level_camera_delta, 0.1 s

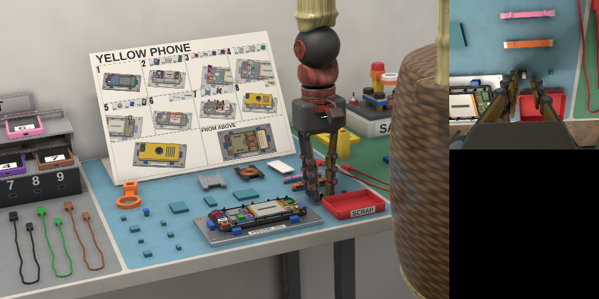R 149 557 1336, 0 100 0, 95 0 31, 24. Base. Camera 1386, -2 33 94, 100 7 0

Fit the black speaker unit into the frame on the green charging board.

R500500501501500501484 B500500500
